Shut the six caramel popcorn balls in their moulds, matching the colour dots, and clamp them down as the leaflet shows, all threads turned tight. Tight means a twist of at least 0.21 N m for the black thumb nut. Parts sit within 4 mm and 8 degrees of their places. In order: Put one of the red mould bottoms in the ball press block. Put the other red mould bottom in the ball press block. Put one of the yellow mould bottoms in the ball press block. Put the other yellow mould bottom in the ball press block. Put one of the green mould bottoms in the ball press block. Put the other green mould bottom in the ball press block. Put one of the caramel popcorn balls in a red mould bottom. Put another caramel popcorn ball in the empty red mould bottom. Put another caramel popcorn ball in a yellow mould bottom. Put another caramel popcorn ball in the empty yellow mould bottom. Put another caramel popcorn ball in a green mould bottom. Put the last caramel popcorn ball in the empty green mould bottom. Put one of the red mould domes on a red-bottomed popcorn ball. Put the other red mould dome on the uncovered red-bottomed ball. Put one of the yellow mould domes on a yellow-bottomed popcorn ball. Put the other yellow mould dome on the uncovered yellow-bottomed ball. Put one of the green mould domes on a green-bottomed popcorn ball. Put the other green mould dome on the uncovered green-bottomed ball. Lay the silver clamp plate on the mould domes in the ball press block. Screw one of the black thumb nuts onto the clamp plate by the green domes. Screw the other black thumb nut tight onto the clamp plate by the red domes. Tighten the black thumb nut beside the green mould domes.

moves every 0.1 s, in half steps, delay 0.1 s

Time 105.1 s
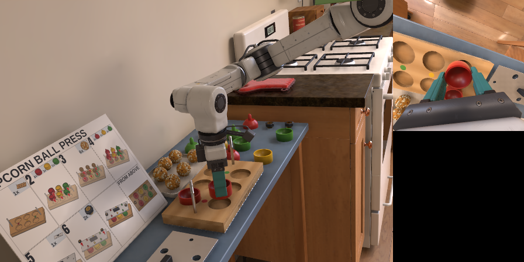C521 R496629486500600501505501400058e540567558

hold
R500502502
hold
R500500500
hold
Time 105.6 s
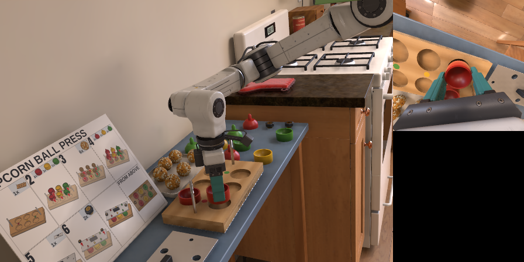C521 R496631485500600500505500400058e539568556

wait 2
R500508500
R500516500
R500518500
R500518500
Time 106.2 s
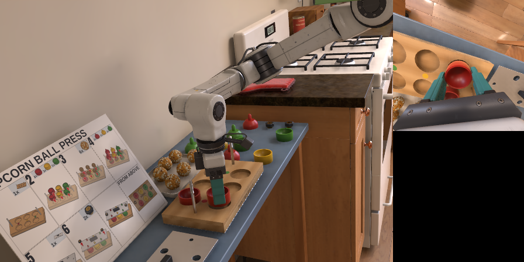C521 R496633485500600500505500400058e539568555

R500516500
R500514500
hold
hold
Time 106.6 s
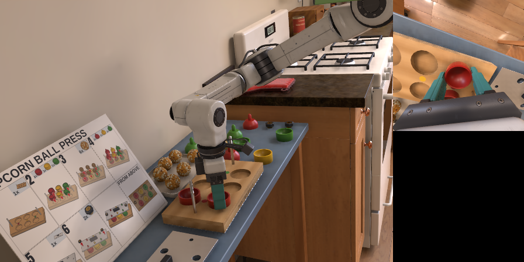C521 R495636485500600500505500400058e540570555

hold
R500500500498498500511
hold
R500500500500500500500
hold
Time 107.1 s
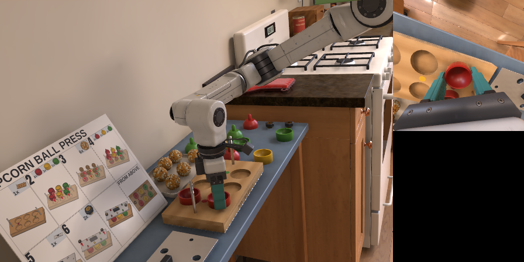C521 R495636485500600500506500400058e540570555

hold
hold
R502484502
R503458505e498486510
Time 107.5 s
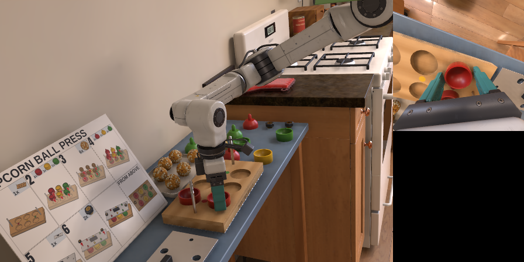C521 R495636485500600500506500400069e540570555

R514448525500504500512e514484529
R531460558500512500500e542488553
R545478584500518500500e568494570
R552490594500520500500e581498572
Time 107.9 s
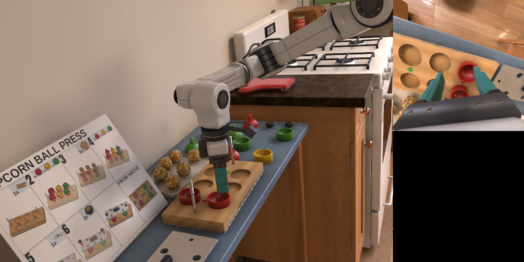C521 R500627494500600500500500400069e544567561

R553496596500522500500e588496569
R553496596500522498500e591496561
R553496596500522498500e596494556
R553496596500522498500e599492549
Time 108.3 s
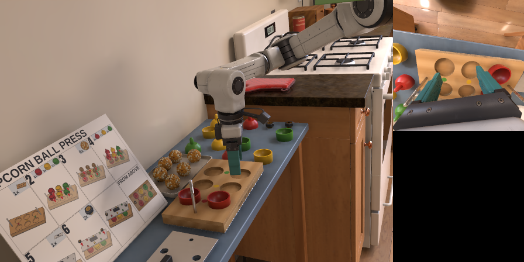C521 R512626514500600500484500401081e563566576

R551496595500522500500e602488543
R552500594500520500500e604486535
R552506594500520498500e601490527
R552514594500522498500e600492518
